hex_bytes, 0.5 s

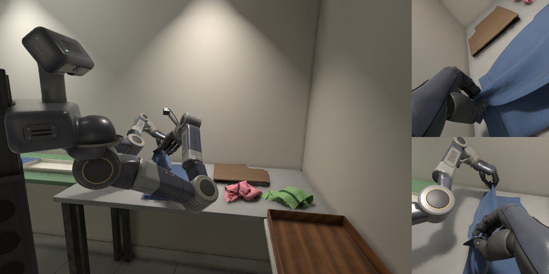R -202 273 1003, -68 74 4, 6 0 100, 0, tips 15 44 122, 23 58 126, 4 57 126, -12 50 122, -28 52 109. L -243 383 1358, 15 99 2, -99 14 6, 0, tips 18 -46 121, 16 -62 126, 4 -58 125, -12 -53 122, -28 -54 109. Base. Camera 1259, 0 21 98, 100 -2 0

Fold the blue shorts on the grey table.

5497EE802800800800FFF8008008008008008008008008008008008008008008008087628D376C7A97AAFFF800800800800800800800800800800800800800800800800800800
